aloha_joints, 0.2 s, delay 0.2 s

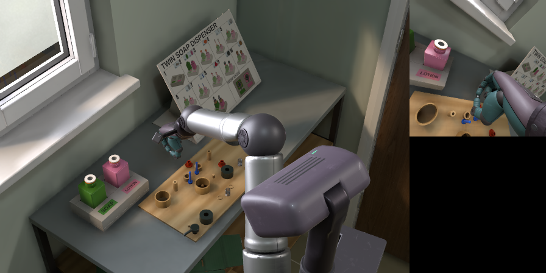R joints 60 37 23 86 -10 23 -8, 527 -391 121, 0 0 -100, 87 -49 0, 1, tips 17 32 106, 19 53 108, 7 44 69, -10 40 62, -22 39 56. Torso joints 606. Base. Camera -155 716 1354, 34 -66 -67, -89 -45 -1
[1.042, 0.639, 0.398, 1.504, -0.166, 0.409, -0.145, 0.01, 0.017, 0.032, 0.106, 0.019, 0.053, 0.108, 0.007, 0.044, 0.069, -0.010, 0.040, 0.062, -0.022, 0.039, 0.056, 0.606, 0.000, 0.000, 0.000]

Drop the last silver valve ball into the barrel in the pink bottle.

[0.770, 0.663, 0.317, 1.331, -0.219, 0.528, 0.007, 0.00, 0.017, 0.033, 0.105, 0.019, 0.052, 0.107, 0.006, 0.044, 0.069, -0.010, 0.041, 0.062, -0.022, 0.039, 0.056, 0.606, 0.000, 0.000, 0.000]
